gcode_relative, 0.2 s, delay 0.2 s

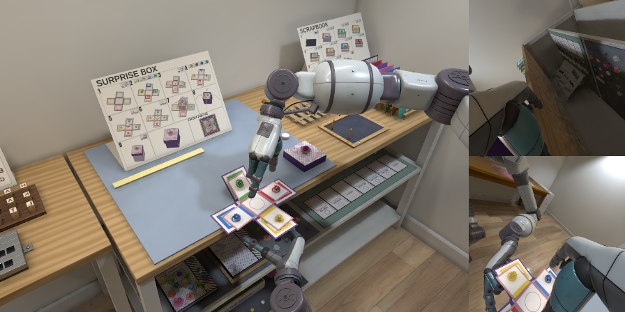R 728 -68 924, -2 6 -100, -36 93 6, 76, tips 22 -8 153, 21 122 154, 8 55 93. L 684 -53 771, 100 -7 1, 7 100 -1, 86, tips 21 14 152, 21 -130 152, 9 -55 93. Base. Camera 232 449 1548, 61 -51 -61, -64 -77 0

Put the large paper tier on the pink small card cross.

T1 G91 G1 X26.7 Y-34.4 Z0.7 A-0.7 B0.2 C-8.0 S49.4
T1 M100 (thumb) 0.0 7.1 -0.1
T1 M100 (index) 0.2 -7.4 0.1
T2 G91 G1 X0.0 Y0.0 Z0.0 A0.0 B0.0 C0.0 S85.7
